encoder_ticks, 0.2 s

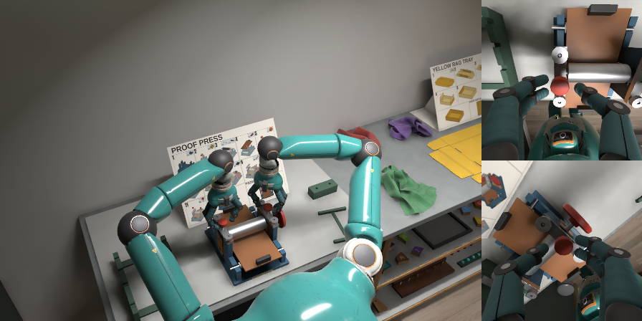R joints 139 76 -81 113 -61 97 29, 430 -175 180, 1 -1 -100, -77 -63 0, 40, tips 0 -29 146, 12 28 146, -12 28 146. L joints 145 43 -84 90 -60 92 -21, 449 -22 181, 0 -1 -100, -16 -99 1, 39, tips 0 28 145, 12 -28 146, -12 -28 146. Torso joints 376. Base. Camera -372 443 1177, 65 -42 -63, -54 -84 0
3635,2912,1124,3330,1350,3151,2380,40,0,-29,146,12,28,146,-12,28,146,3696,2533,1088,3073,1370,3090,1808,39,0,28,145,12,-28,146,-12,-28,146,376,0,0,2048

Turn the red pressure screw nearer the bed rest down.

3598,2909,1171,3332,1342,3170,2076,40,0,-29,146,12,28,146,-12,28,146,3725,2534,1044,3072,1395,3063,2112,39,0,28,145,12,-28,146,-12,-28,146,376,0,0,2048
